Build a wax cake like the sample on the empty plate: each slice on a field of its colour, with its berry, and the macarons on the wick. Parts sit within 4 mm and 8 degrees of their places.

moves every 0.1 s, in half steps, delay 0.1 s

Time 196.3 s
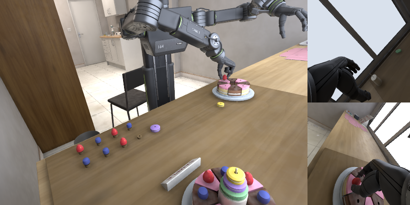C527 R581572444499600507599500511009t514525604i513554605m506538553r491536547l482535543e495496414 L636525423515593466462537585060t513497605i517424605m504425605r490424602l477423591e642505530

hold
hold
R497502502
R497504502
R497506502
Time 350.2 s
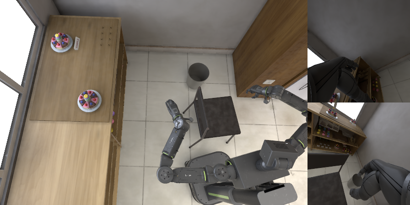C571 R680855393494600494428500570022t512515604i512564605m505536562r492534555l482533550e763820340 L542847363487593536531538413080t512510603i518411604m503411605r490410602l477415587e528822256

Rt500480500i502520500m498524538r498512537l500503526
Rt501479498i503517498m499544536r497543545l497526540
Ri502512497m499545522r497557532l493552530
Rt500492498i503505498m500533506r500540512l494550511
Rm500516500r501519499l498528497
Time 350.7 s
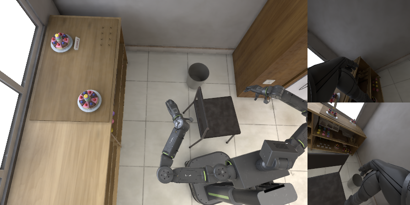C571 R680855393494600494428500570078t513491604i516585606m503579605r489577604l478567593e763820340 L542847363487593536531538413080t512510603i518411604m503411605r490410602l477415587e528822256

Rr501508498l500511495
Rl500505497
Rl499506497
hold
hold
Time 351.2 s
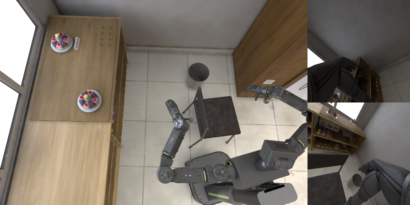C571 R680855393494600494428500570081t512489603i517585606m504590605r490590602l477587586e763820340 L542847363487593536531538413080t512510603i518411604m503411605r490410602l477415587e528822256

hold
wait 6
Ri500504499
hold
hold
hold
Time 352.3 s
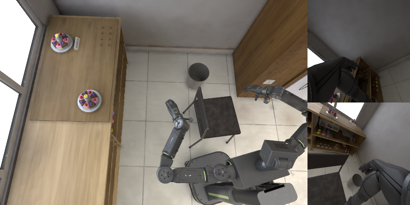C571 R680855393494600494428500570081t512489603i518589604m504590605r490590602l476588586e763820340 L542847363487593536531538413080t512510603i518411604m503411605r490410602l477414587e528822256

R499502502495504503500t500510501i500496501m500495500r500496500l500497502 L507500504498504501500t500491501i500504501m500505500r500504500l500504502
R500508506490508505500i500493501m500489500r500490500l501493504 L514502508493510504500t500486501i500510501m500510500r500510500l500509504
R498518512483516509500t500509501i500493501m500494500r500495500l501492504 L528502519487520509500t500485501i500513501m500512500r500511500l500510505
R499526516475522513500i500495500m500494500r500495500l500496502 L539504529481528513500t500489500i500512500m500512500r500511500
R499532518470526516500t500503500i500499500m500499500r500497500l500498501 L548504533479534515500t500495500i500504500m500505500r500510500l500504501
R500534521467528519500t500508501i500498501m500497501 L552502535479538515500t500497500i500504500m500505500r500504500
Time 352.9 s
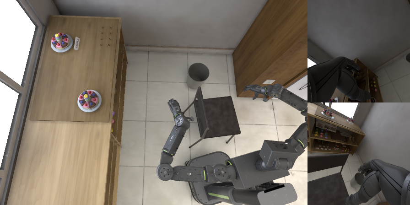C571 R679857394488598485434503575069t512499604i517581605m504581605r490582602l477581589e762821341 L546847366487594530521533408058t512495605i518424606m503423605r490422602l477424591e528822261

R502534520467528519500t500501500i500499500m500499500 L555500531481540513500t500497500i500501500m500501500r500504500l500502500
R502534520467528519500t500498500i500498500m500499500 L556498529481540513500t501492500i500503500m500502500
R503536518468528517500 L559498526483542514500t501500500m500502500
R503538518468528517500 L561496525484542512500t500496500i500502500
R506540516466530515500 L562496523486544512500t500504500m500502500
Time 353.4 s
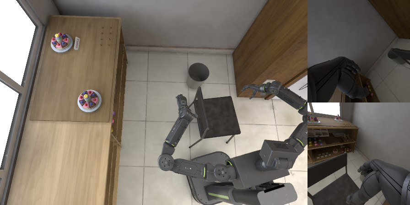C571 R679864398470589466449515585065t512501605i517579606m504579605r490579602l477580590e760824343 L558848373484597520490519402047t513488605i518428606m503427605r490429602l477427592e529822274

R506540516466530515500 L562492523488544511500
R508540515466530515500e492514506 L563492521491544510500e518486551
R511542514468530517500 L563490519491544510500
R513542512468530515500 L562490515491544508500
R513544512466530515500 L565488513493546508500
